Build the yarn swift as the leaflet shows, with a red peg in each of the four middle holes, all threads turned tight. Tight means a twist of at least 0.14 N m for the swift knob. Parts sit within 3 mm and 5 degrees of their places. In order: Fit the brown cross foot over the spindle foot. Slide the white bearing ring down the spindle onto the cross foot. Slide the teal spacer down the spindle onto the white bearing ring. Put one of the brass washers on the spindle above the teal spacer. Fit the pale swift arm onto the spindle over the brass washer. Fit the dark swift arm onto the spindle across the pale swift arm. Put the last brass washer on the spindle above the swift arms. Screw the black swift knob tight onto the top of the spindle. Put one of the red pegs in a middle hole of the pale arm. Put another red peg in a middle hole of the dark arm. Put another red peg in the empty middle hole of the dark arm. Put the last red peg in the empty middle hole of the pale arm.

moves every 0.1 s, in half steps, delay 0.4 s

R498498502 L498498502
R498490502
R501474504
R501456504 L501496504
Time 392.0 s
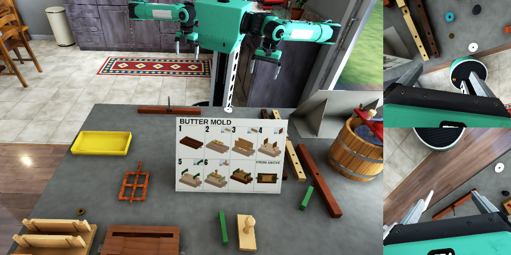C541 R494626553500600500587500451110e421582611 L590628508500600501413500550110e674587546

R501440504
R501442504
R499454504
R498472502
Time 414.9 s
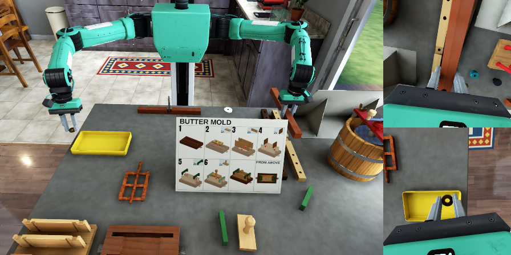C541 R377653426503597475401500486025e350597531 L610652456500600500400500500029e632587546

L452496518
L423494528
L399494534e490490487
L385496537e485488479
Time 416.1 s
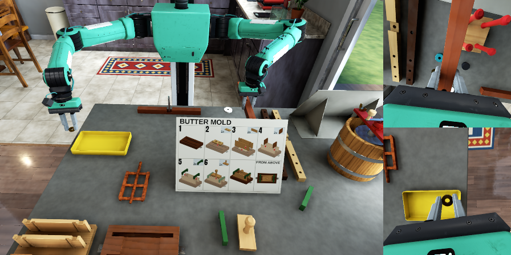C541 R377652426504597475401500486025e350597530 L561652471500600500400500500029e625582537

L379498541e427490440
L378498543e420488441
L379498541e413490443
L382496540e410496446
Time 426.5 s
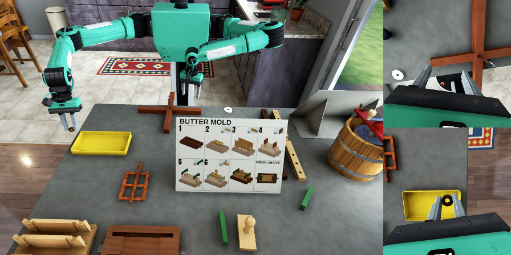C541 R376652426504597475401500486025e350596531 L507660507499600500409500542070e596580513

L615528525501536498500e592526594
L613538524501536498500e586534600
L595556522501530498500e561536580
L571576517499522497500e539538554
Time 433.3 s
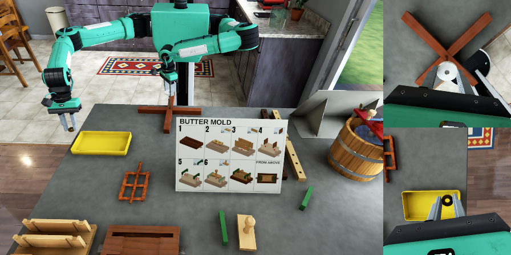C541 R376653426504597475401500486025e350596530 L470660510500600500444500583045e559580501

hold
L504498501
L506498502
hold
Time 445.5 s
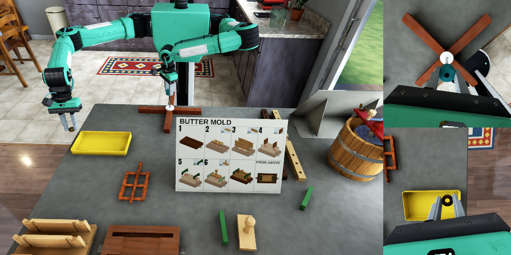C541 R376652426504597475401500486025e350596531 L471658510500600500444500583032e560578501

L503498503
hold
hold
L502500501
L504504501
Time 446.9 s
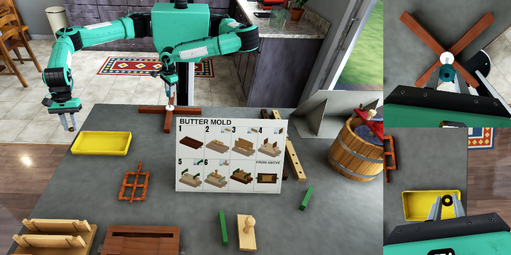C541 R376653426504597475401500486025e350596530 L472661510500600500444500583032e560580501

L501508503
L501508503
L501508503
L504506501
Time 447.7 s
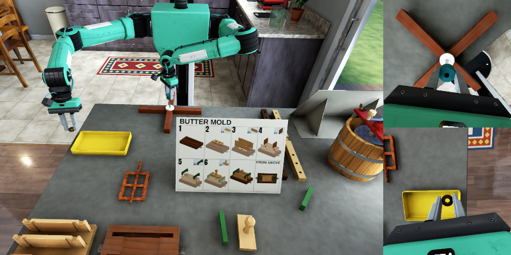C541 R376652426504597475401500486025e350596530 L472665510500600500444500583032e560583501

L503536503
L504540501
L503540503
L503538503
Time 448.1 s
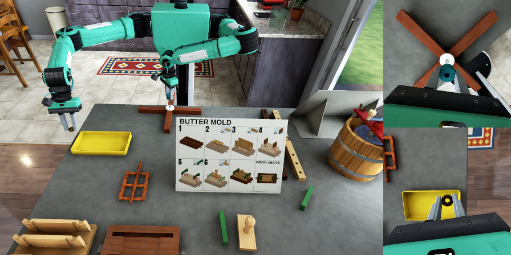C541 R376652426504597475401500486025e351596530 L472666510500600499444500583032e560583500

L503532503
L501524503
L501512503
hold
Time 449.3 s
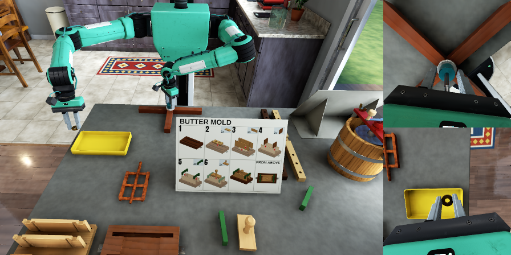C541 R382653430503597475401500486025e348596534 L472679510500600501444499583054e558590499

R593498581 L578416504
R597498581 L605434506
R597498581 L617450507
R594498579e516492481 L620460506e616484554
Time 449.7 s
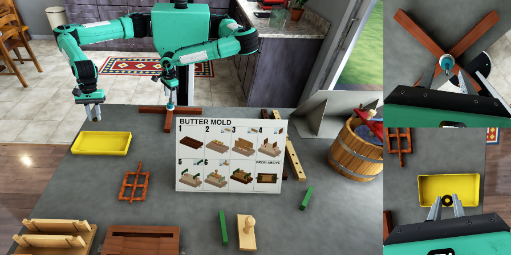C541 R400653447503597474401500486025e344595538 L473661510500600500444500583054e565578502

R591498580e523490475 L620464506e621488564
R593498581e530494467 L624464507499498497500e619496574
R595500582e537496461 L626464508e618504584
R594498579 L623466509e608510591
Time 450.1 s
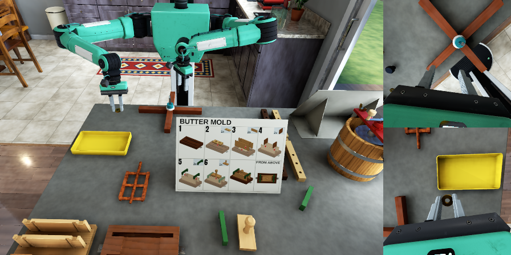C541 R421653465503597475401500486025e346594536 L496647512499600500444499583054e590572512

R592498578 L621466508e603516600
R593500581 L622464506e596522608
R591504580 L622464506
R586510576 L622466506
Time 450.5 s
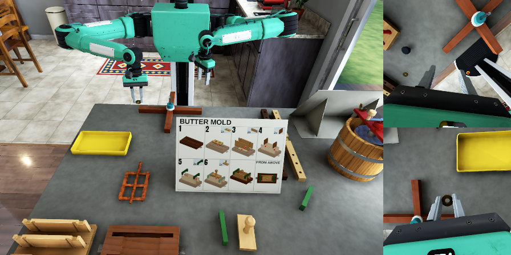C541 R441653483503597475401500486025e354593528 L523639513499600500444500583054e617572531

R578516569 L624466507
R554524549500498500500 L617466507500500496500
R530528529 L607466507
R508518512 L581474506
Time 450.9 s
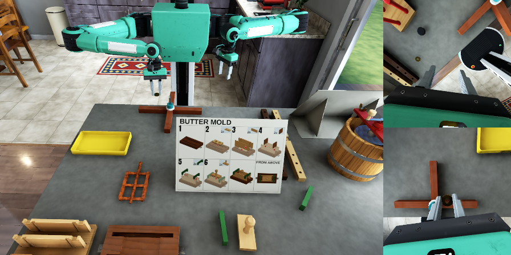C541 R462653500503597475401500486025e369593515 L549632515499600500444499583054e636579556

L556482505
R497500501 L526492504
L508496501
hold
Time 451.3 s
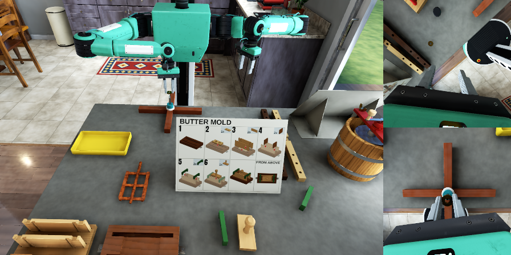C541 R472659510503597475401499485025e379596510 L574624516499600500444500583054e644588576

hold
hold
hold
L495498502
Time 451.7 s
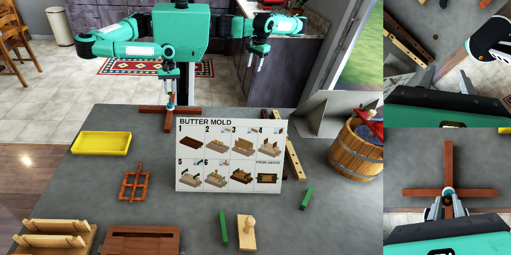C541 R472659510503597475401500485025e379596510 L579623516500600500444500583054e645589578

hold
hold
hold
R497500503
R496504505
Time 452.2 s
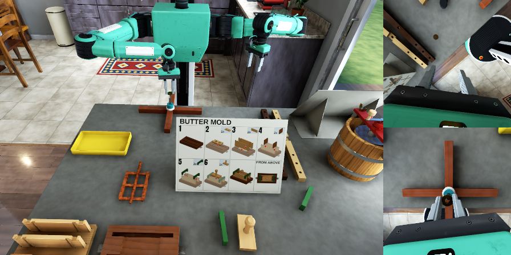C541 R472659510503597475401500485025e379596510 L579623516500600500444500583054e645589578

R496508505
R497508503e500498500
R497508503
R499510502
R499510502 L497498503
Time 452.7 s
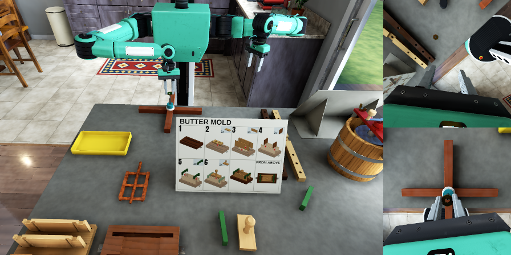C541 R472660510503597475401500485025e378597510 L579623516500600500444500583054e645589578

R497508501
R497508501
R499510502
R499510504
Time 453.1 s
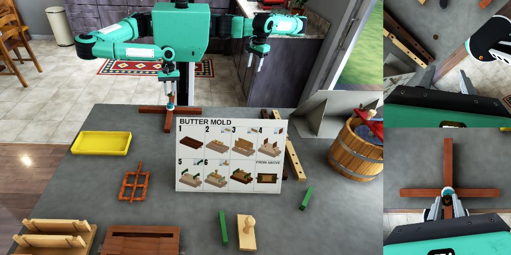C541 R472663510503597475401500485025e379597510 L579623516500600500444500583054e645589578

R497510503
R497508501
R499508502
R499508504
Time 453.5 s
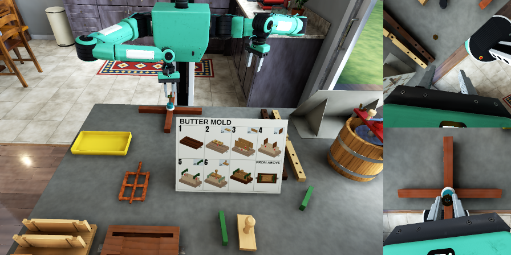C541 R472665510503597475401500485025e379599510 L579623516500600500444500583054e645589578

hold
hold
hold
R497514501
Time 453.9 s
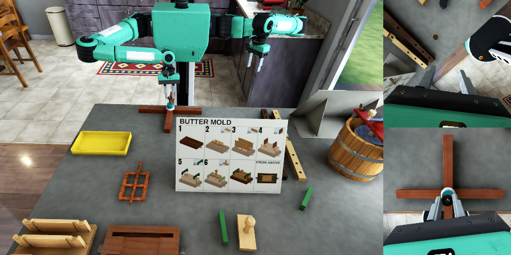C541 R472667510503597475401500485025e379600510 L579623516500600500444500583054e645589578

R497530501
R499536502
R499534504
R499518504
hold
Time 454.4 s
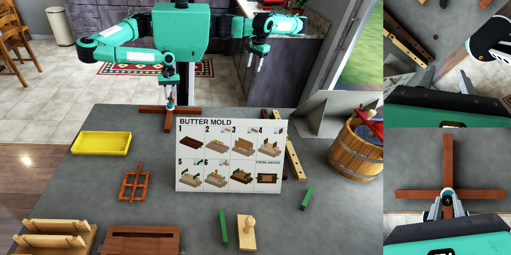C541 R472670510503597475401500485025e379603510 L579623516500600500444500583054e645589578

hold
R497500503500500500521 L508508486500494500500
R497496501 L517520466500486500500
R497478501 L531536443500478500500
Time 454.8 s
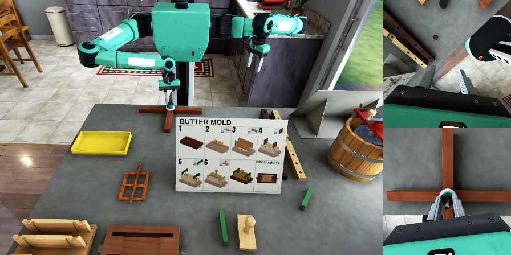C541 R472675510503597475401500485025e379606510 L579623516500600500444500583054e645589578

R497454501e496466500 L540546423500472500500e495494479
R489424502502500501500 L547554413500468500500
R473404504 L551554408498466499500
R440410507504500500500 L551556408498464499500
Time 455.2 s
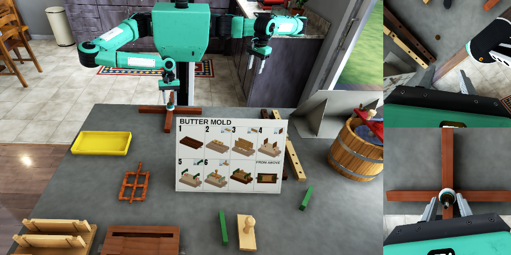C541 R472675510503597475401500485046e379605510 L582626511500600500438500579054e645589576

R408426510509500499500 L549556407498464499500
R388440512511500500500e390468584 L549556407498466499500e476496441
R382448512510500502500e392474596 L549556405499466497500e471496437
R381452514512500502500e399486605 L552556404497464497500e467504429
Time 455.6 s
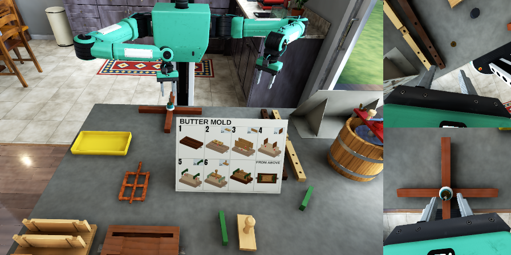C541 R467658510503597476401499485046e371594514 L593639491499600501421499561054e642588568

R382454512512500502500 L551558406496464499500e464512426
R382456512510500502500 L550562410498466499500e458512426
R381454514510500502500 L548568414498468499500
R381454514512500502500 L540574425498472499500
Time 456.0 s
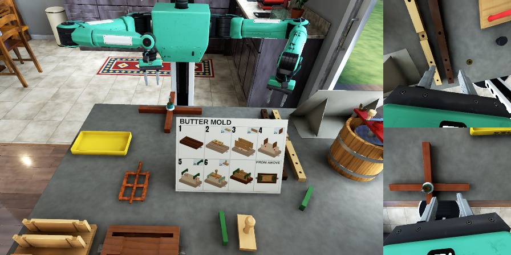C541 R443645512503599483401500485046e347588536 L604652470500600501407499538054e637588554

R382454512512500502500 L531580443498478499500
R386456512509500504500 L517570466496486499500
R395458511509500504500 L508552486
R417468511507500503500 L503524497498498499500
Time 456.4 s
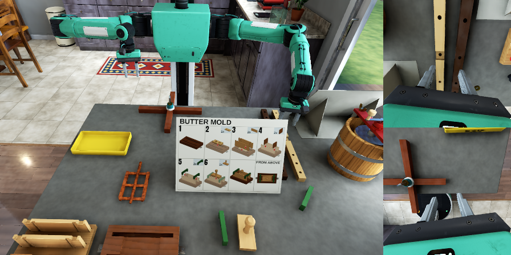C541 R417634515502600491401501485046e331590561 L615666450499600501401499513054e627594538

R443478508506502502500
R471490504
hold
hold
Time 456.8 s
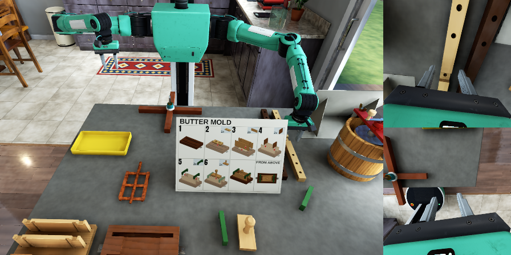C541 R394625516501600498401501485046e325593578 L619680443499600501400499504054e623600533

hold
L499498502
hold
L498502499
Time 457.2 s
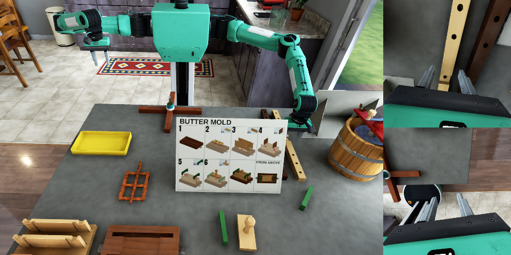C541 R388623517500600500401500485046e325593580 L619681443499600500400499504054e623600533

L497510497499500497500
L499520497
L499528502e490510492
L499530502e489512489
L499524502e490510492
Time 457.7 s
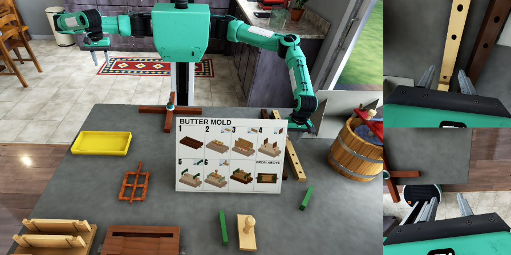C541 R388623517500600500401500485046e325593580 L618681442500600500400500504054e622601532

L499516502500502500460
L499504502500502500460
L501500503500500500460
L501498503500500500470
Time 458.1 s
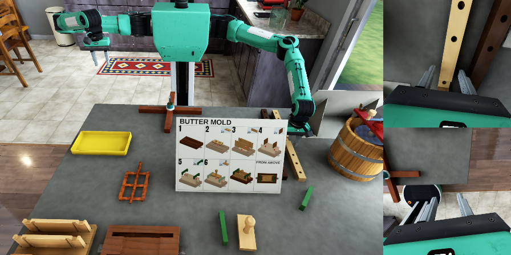C541 R389623517500600500401500485046e325593580 L618688442501600500400501504054e621603530

hold
L499498502
hold
hold
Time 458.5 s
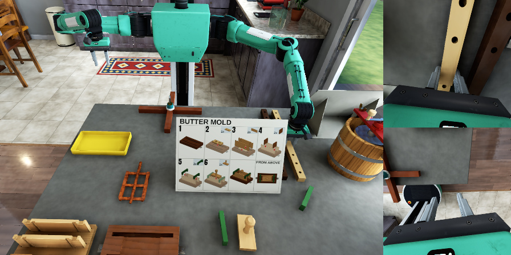C541 R388623517500600500401500485046e325593580 L618689442500600500400500505030e621603530

L499476502
L499450502
L499416502
L499392502
L499376502500498500500e506450511
L499376502e502448507
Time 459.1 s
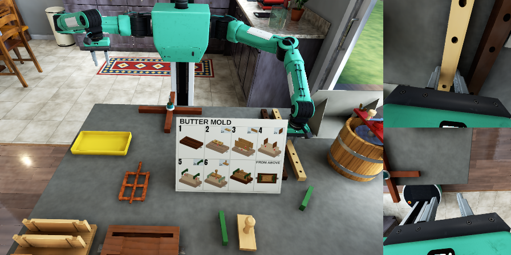C541 R389623517500600500401500485046e325593580 L618684442501600500400501505030e622601531

L500374500e497452503
L499376502e494452504
L497376501e490456498
L495374502e486456497
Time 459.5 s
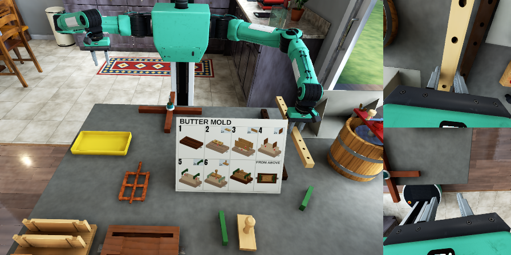C541 R389623517500600500401500485046e325593580 L618659442501600500400501504030e624590535

L484376507500504500500e486454499
L468384516500510500500e488454504
L440402528500516500500
L416428540500522500500
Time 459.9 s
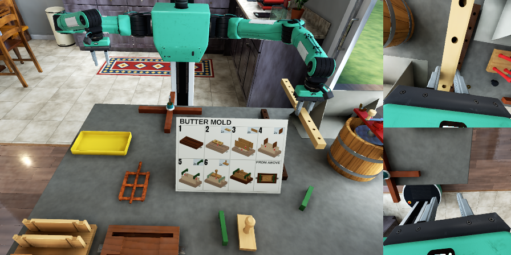C541 R389623517500600500401500485046e325593580 L618632442500600500400500504030e623580536

L398458546500528500500
L391482550502532501500e502488507
L385494552502534501500e499488504
L385498552501532503500e493492495
